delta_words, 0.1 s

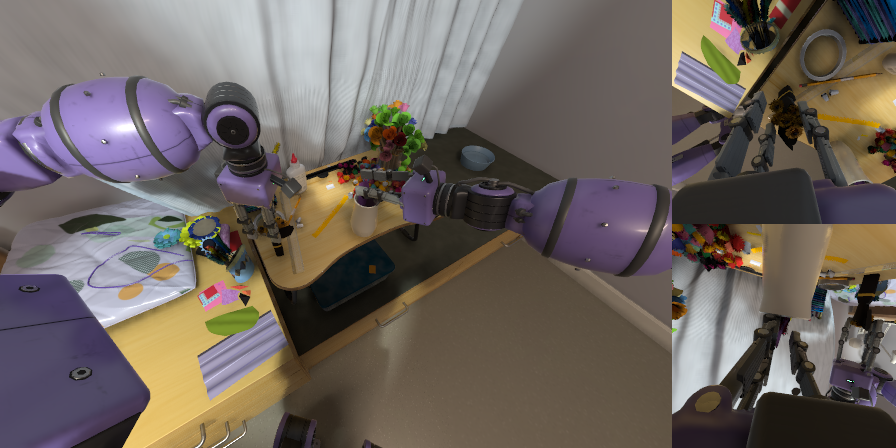R 74 369 413, -77 32 55, -60 -6 -80, 20. L -155 401 329, -4 100 3, 15 -2 99, 43. Camera 1245, 0 77 63, 100 0 0

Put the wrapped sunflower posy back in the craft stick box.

R right 6 up 5 near 5 tipaway 0 L up 10 close 5
